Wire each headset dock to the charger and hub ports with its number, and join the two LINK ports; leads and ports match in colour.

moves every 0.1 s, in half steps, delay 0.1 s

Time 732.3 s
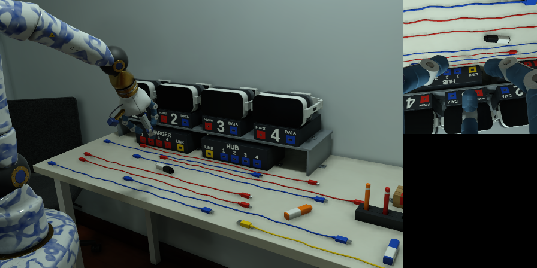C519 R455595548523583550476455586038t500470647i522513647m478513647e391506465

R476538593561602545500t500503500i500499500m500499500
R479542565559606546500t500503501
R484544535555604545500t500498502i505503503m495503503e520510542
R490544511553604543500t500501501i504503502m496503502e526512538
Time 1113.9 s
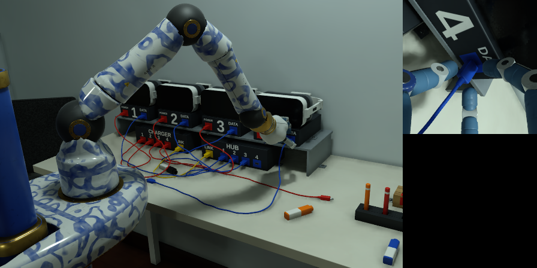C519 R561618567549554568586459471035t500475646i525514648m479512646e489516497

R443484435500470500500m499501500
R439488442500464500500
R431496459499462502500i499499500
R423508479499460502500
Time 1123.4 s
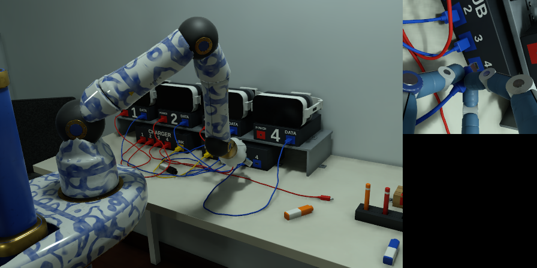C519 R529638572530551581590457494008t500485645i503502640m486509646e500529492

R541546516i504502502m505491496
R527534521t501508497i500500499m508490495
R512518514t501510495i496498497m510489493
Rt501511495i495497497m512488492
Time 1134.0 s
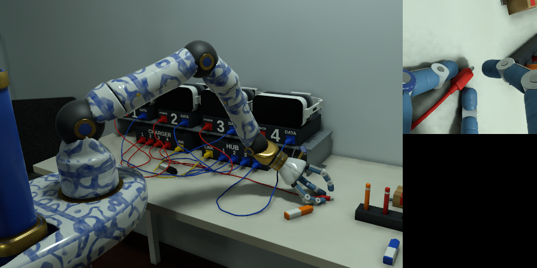C519 R583648527578557476502459409027t500479647i519511647m481510647e497543520

R501510498t500507497i491495496m509495496
R501508498t500511495i485492492m514492492
R498506499t500514494i481489489m519489489
R498504499i486492492m516489491
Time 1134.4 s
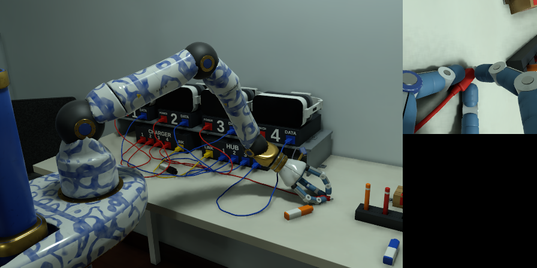C519 R583649527578557476501459409007t500488644i507504642m490509644e498544520

Ri492495495
Ri493496496m514487490
R500504500502500501500
Rm514486489
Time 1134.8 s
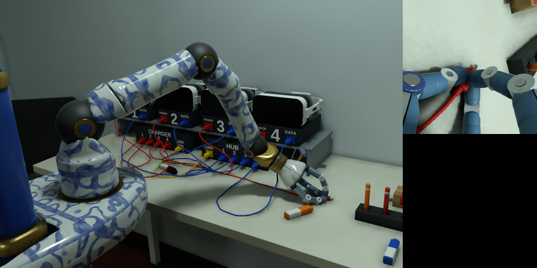C519 R583649527578557475501459409004t500488644i504503641m490509645e498544520

hold
hold
R498470499499496502500
R493436502500492500500m513485489
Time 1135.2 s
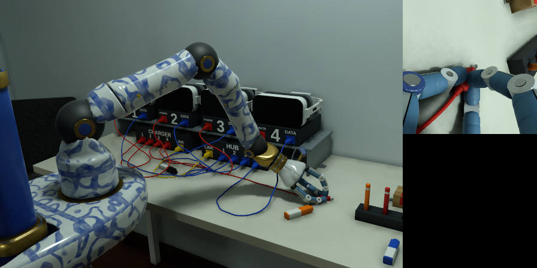C519 R583647527578557477502459409003t500488644i503502641m490508645e497541519

R482412503499480497500i495498497
R470410507499470497500t500510496i497499499m512486491
R458412512500466500500t500511494i495498497m514485489
R448418517500464500500
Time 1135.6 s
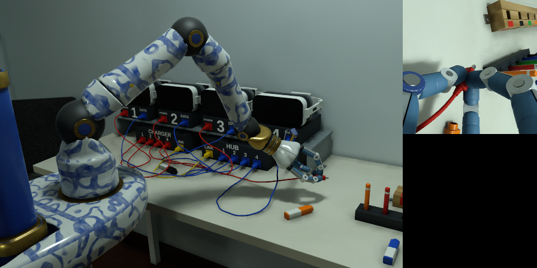C519 R577628529582556492520459411003t500488645i503502641m490508645e489522513

R437432526499464497500m513485489
R429444538499462497500
R424460547501462498500
R423472550501464498500i496499498m513484489
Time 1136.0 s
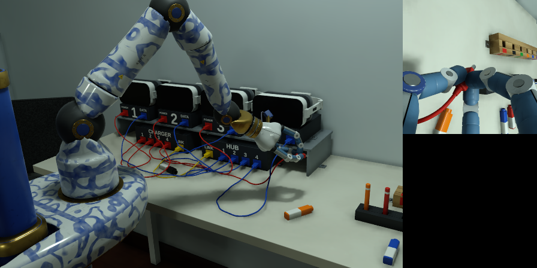C519 R562616537582555515542458420003t500488645i503502641m490508645e480509505

R423480557501464498500
R423488563501462498500
R428492567501462498500
R431496570501462498500e494494492
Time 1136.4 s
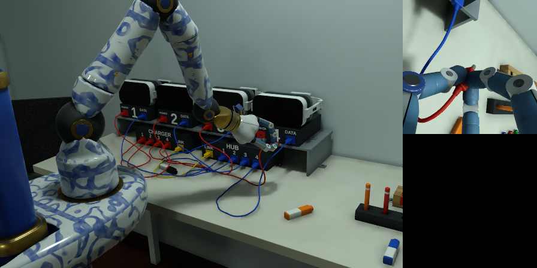C519 R545613551576554536562457434003t500488645i503502641m489507645e475504503

R430500572503462499500m513483488e502500494
R433504571503464499500e506504502
R440514569503462499500t499512494i497500499
R457520568503462499500
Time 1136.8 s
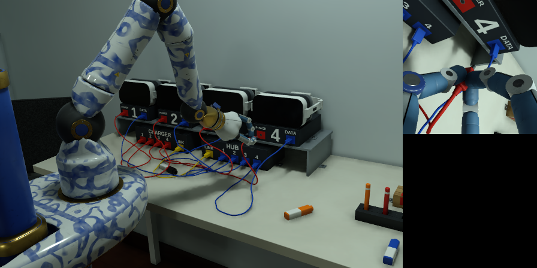C519 R531614567564553556577457453003t500487645i503502641m489507645e476505503

R503526556502464501500
R544528546502466501500
R556526541502478501500
R544520540
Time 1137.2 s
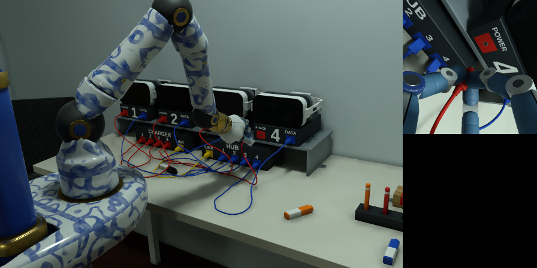C519 R535620578550552569585457470003t500487645i502502641m489507645e486514501

R523510526t499513493i499500500m513482488
hold
R502500501t499511494i502502501m511484489
R500500500t499509496i504503503m509487492
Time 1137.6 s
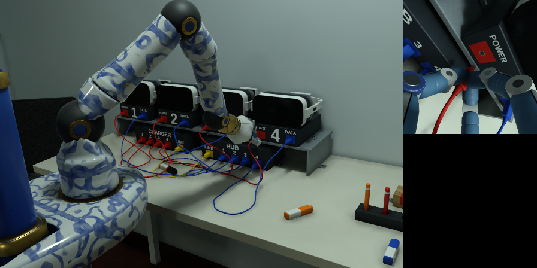C519 R538621581550552570586457471004t500487645i503502641m489507645e488516503

Rt499509496
R503498503t500507497i500499500m507491495
R506498508t500505497i500499499m505493496
R507498511
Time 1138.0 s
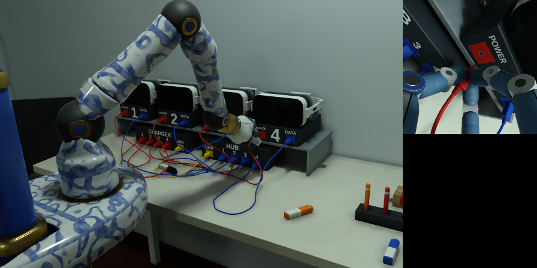C519 R539621582550552570586457471006t500487645i505503643m490507645e488517503

R505498510t500506497i501500500
R505498510
R507498511
R507498511
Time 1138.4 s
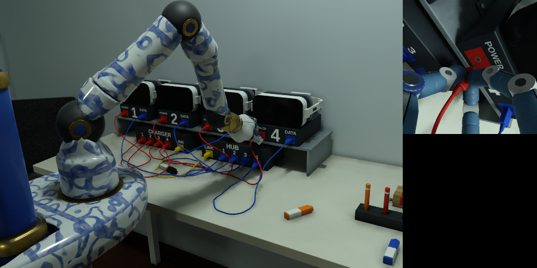C519 R540621585550552570586457471006t500487645i506503642m489508645e489517504

R505498510
R506498508
R504498506
R504500506
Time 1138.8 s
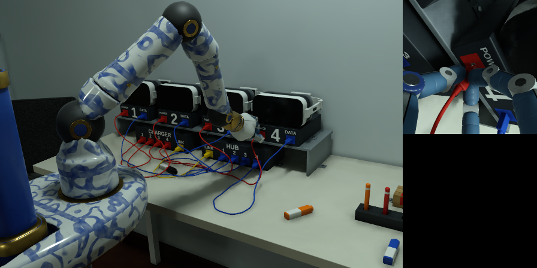C519 R541620587550552570586457471006t500487645i506503642m489508645e489518505

R504500506
R504500506
R506502508t500507497i498499499m506491496
R508504509t500509496i497498498m508490494
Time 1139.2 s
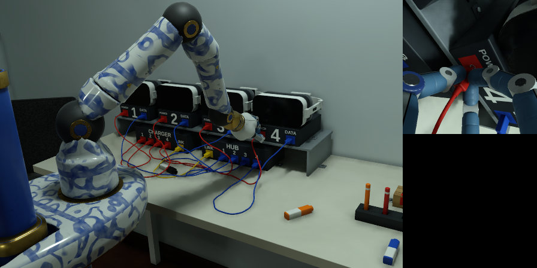C519 R542621587550552570586457471006t500487645i506503642m489507645e489518506

R508504509t500510495i495497497m510489493
R506502508501500498500t499511494i494497496m511488492
R504500508t499513493i495497496m512487491
Ri494497496m513487491
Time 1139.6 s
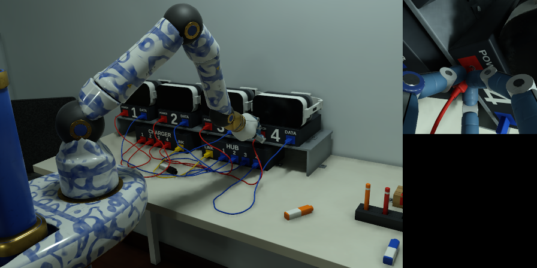C519 R542621588550552569585457471004t500487644i503502641m489507645e489519506

hold
Rt499515492i492495494m516485488
R506500508t499517491i490494493m518484486
Rt499517490i489493492m519484485
R507502511t499517490
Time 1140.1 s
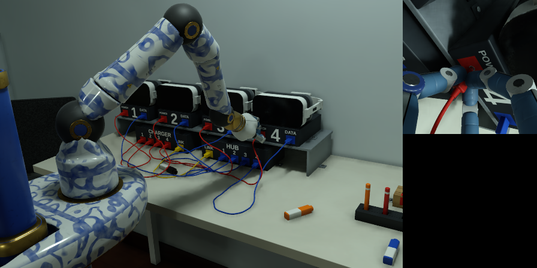C519 R542621588550552569585457471003t500487644i502501640m489506645e489519506

R508502513t499517490i490494493
hold
hold
hold
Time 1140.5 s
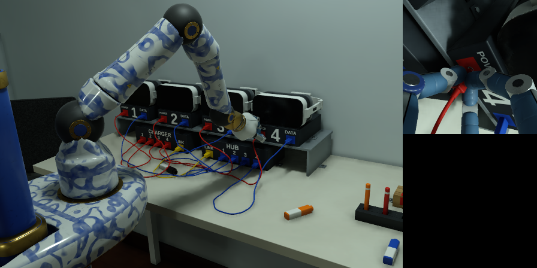C519 R543621588550552569585457471003t500488644i502501640m489506644e489519506

R507504511
R509506511
hold
R506506513t500516491i489494492m521488485
hold
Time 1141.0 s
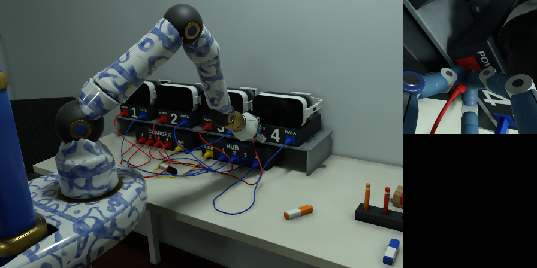C519 R543621588550552570585457471003t500487644i502501640m489506644e490519506

R504504514
R506502513
R507502511
R504502508
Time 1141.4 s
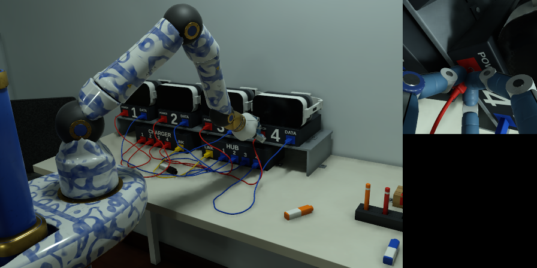C519 R543621588550552569585457471002t500488644i502501640m490507644e489519506

R501502503t500512494i492495494m516490490
Rt500504498i497498498m506496497
Rt500499500i500500499m499500500
Rt500499500i501500500m499500500
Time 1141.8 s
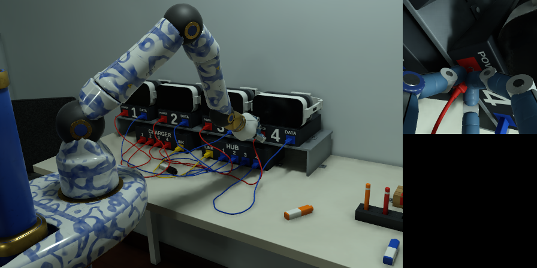C519 R543621588550552570585457471004t500487644i502502640m489508645e489519506

R501502504t500499500i502501500m499500500
Rt500499500
hold
R498500499m500499499
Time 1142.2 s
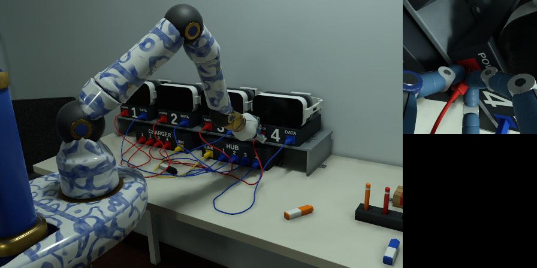C519 R543621588550552570585457471007t500485645i504502640m488509645e490519506

R496500494t500498500i501501500m498500499
R492500487497500501500t500497500i503502500m497501499
R489498482495500503500m496501500
R487498481494500504500t500499500m498501500
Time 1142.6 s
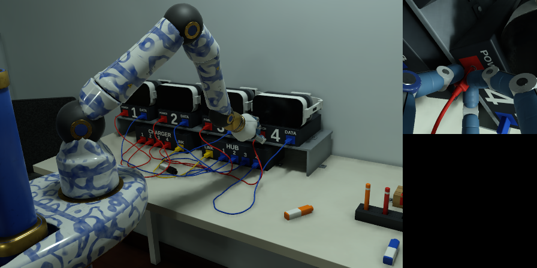C519 R541621587550553569586457471011t500483645i505503640m486509644e488518505

R485500480496500505500t500498501i507504504m497501502
R488498479497500503500t500497501i509505505
R489498482495500503500t500496502i510506506m497501502
R493500489t500497501i508504504m498501501
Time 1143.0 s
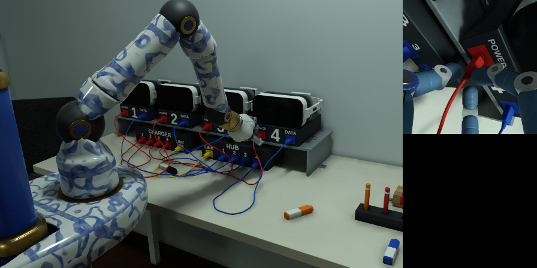C519 R539621582548556567587459473021t500480645i513507644m483510646e487515503

hold
hold
hold
R501500503499498502500t500502500i498499500m502499500
R503500503t500504500i496498500m504498500
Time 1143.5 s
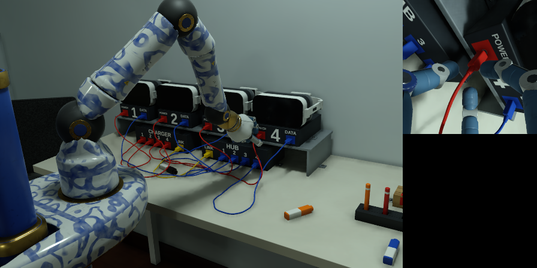C519 R538621581548557567587459473027t500478646i518510646m481511646e487515503

Rt500504500
Rt500504500i496498500m504497500
R500498500t500504500i496498500m504497500
Rt500504500i496498500m504497500
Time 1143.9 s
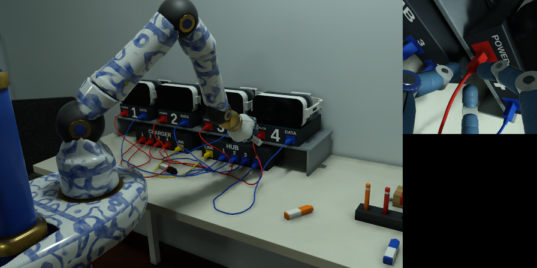C519 R538621582547558567588459474018t500483646i514508647m485509647e487515503

Rt500504500i496497500m504498500
Rt500504500i496497500m505498500
Rt500504500i496497500m505498500
Rt500504500i495498500m505497500
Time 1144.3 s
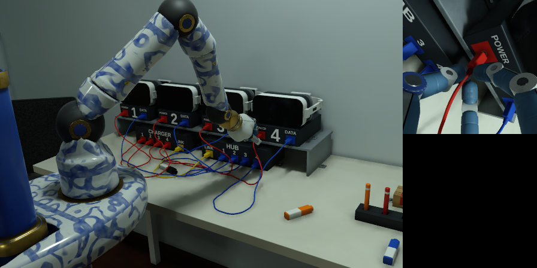C519 R538621582547558567588459474008t500488646i510505647m490506647e487515503

Rt500504500i495498500m505497500
Rt500504501i495498500m505497500
Rt500505500i495497499m506497499
Rt500506500i494496499m507496499
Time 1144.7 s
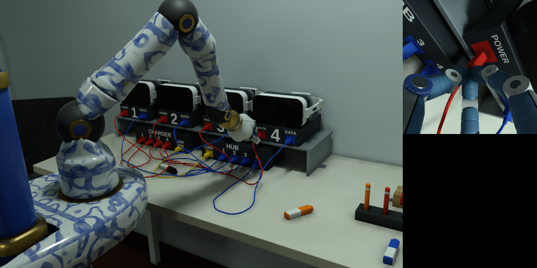C519 R538621582547558567587459474000t500491647i507504648m493504648e487515503

R503498505t500507499i493496498
R507498511i495497498m505497498
R507496511t500508496i489494494m511494494
R504496508t500511494i485491491m514492491
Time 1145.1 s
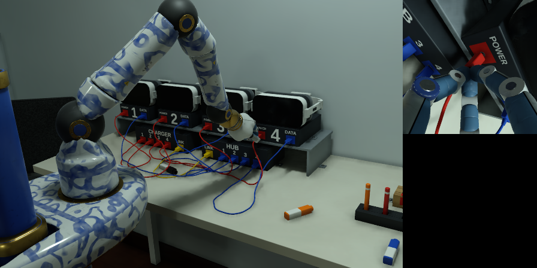C519 R539620583547558567588459474000t500494649i507504650m494503649e487515503

R504494508i484490491m516492491
R503494509t500512494i484490490m517491490
R505496510t500514493i483490489m518491489
R506498513t500515492i482489488m520490487
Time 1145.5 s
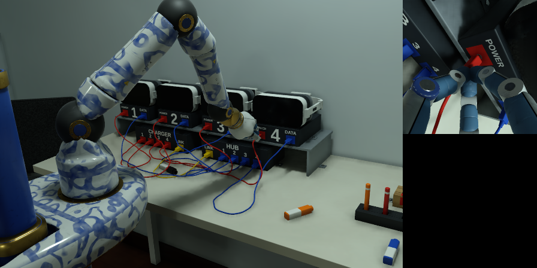C519 R539620583547558567588459474000t500494649i505504649m493502649e486514503

R508498515i481489487m521490486
R511498518t500516491
R513498519503500499500
R509500518
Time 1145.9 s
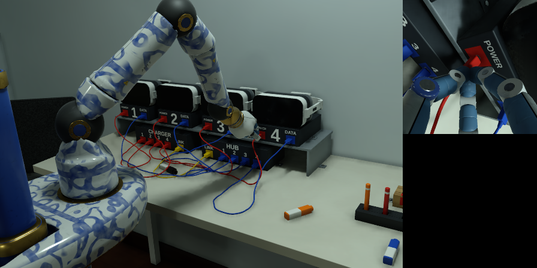C519 R540619584547559566588460474000t500493649i505503649m493501649e486515504

R508500515
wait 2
R509500518
hold
R508500515
R503500509
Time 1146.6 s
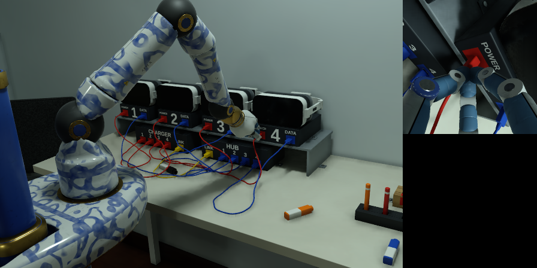C519 R540619584547559566588460474000t500493648i504504649m493502649e486515504

R499500504
R494498498m521490487
R491496495t500510494i488492491m515494490
R492494493t500506497i494495495m509496494
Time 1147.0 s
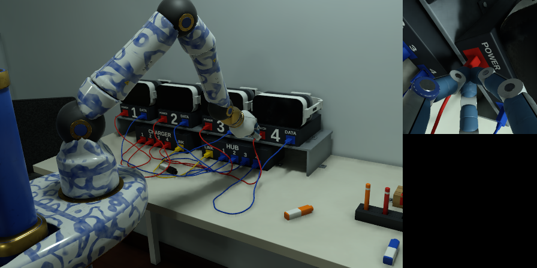C519 R539619584547558567587459474000t500495648i505505649m494502649e486514503

R494492494t500496499i503500497m498502497
R493490489t500500499i499498498m502500498
R477490467t500495499i504501498m498502498
R459492445t500491500i508503500m494504499
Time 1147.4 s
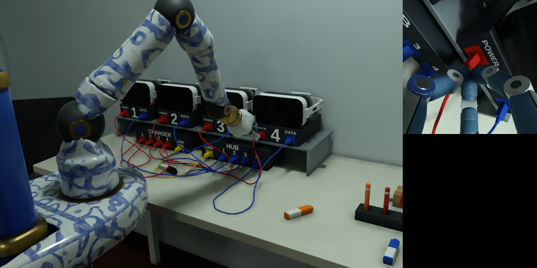C519 R537617580547558567587459473001t500492647i507505647m492504648e484511501

R446504428t500486500i512506500m489507499
R444522427t500488500i511506500
R453554443503500499500
R468580464
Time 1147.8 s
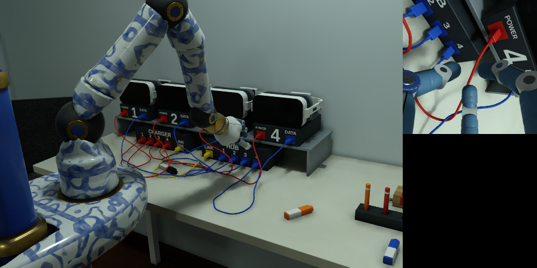C519 R525622565547557567587459473026t500478647i518510647m482510647e484510496

R489582488
R501566504
R503538505
R501512503
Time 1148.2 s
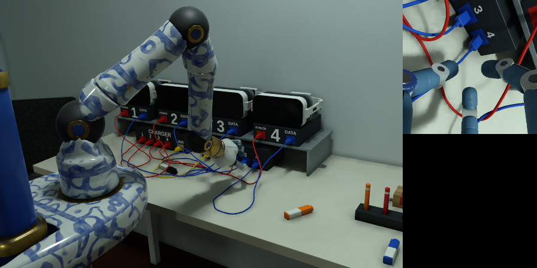C519 R524636564547556568587459473029t500478647i520511647m481511647e494522499

hold
hold
R506504508
R511510516
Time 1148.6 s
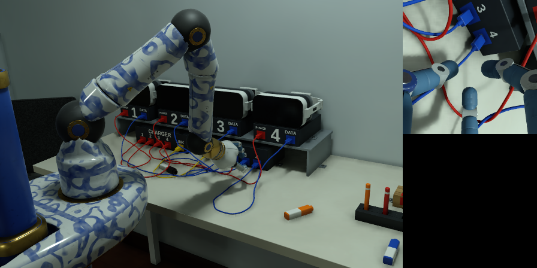C519 R525637565548556567587459473029t500478647i520511647m481511647e494523499

R513514519
R515514518
R513514517
R513514517
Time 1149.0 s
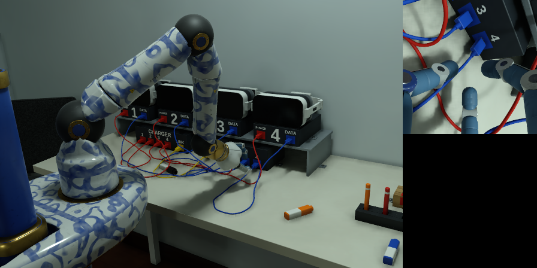C519 R528640569547557568587459473029t500478647i520511647m481511647e496526502

R515512518
R515512518
R515512520498502499500
R513514519
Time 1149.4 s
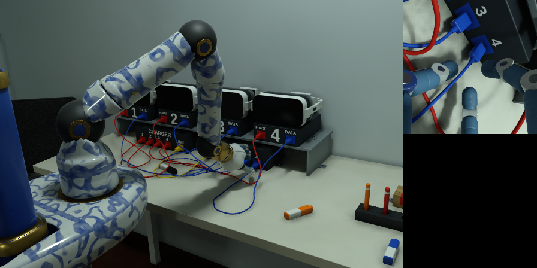C519 R531643573548557567587459473029t500478647i520511647m481511647e497529504

R513514517
R514512515
R508508509
hold
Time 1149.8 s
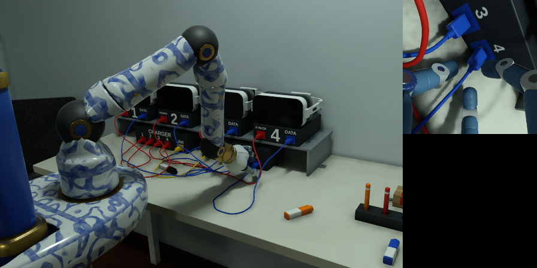C519 R533646576548557567587459473029t500478647i520511647m481511647e498533507

R500498500
hold
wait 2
R505504504499500502500t500502499i499499499m502499499
R510506509t500505498i494497497m506497497
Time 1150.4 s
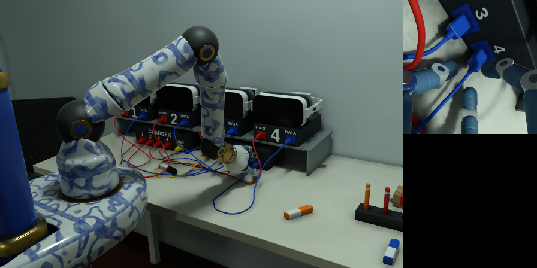C519 R534646577548557566587459473029t500478647i519511646m481511647e498533507

R513508513t500502500i498499500m502499500
R511508512t500501499i498499499m502499499
Rt500504499i495497498m506497498
Rt500499501i501501501m499500501
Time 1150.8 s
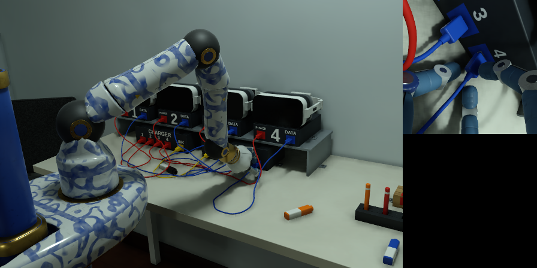C519 R536647579548558566587459473021t500481645i516509645m485509645e499535508

R500500500t500503499i497498499m503498499
Rt500499501i503501502m498501502
Rt500503500i498499501m502499501
Rt500502501
Rt500503501i497499501m503498501
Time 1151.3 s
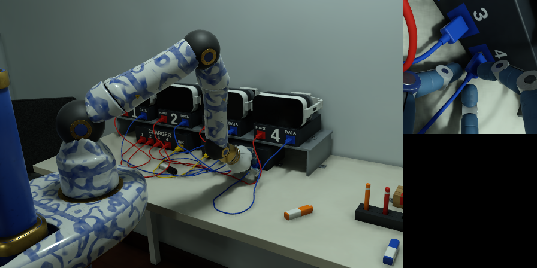C519 R536647579548558566587459473017t500484646i515508646m486508646e499535508

Rt500504500i496498500m504498500
Rt500504500i496498500m504498500
Rt500505500i496497500m505497500
Rt500504500i496497500m505498500
